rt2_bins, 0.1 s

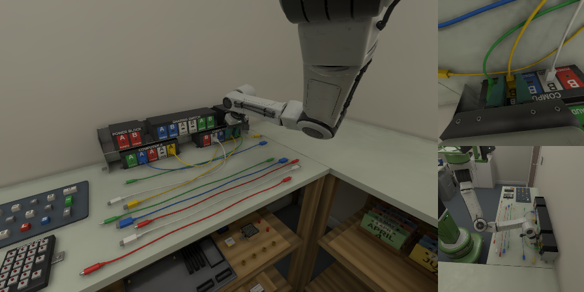R 901 -243 40, 42 0 -91, 0 100 0, 24. Base. Camera 167 245 419, 78 -44 -45, -51 -86 -3

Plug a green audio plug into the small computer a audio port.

0 122 129 136 128 128 129 191 128 128 128
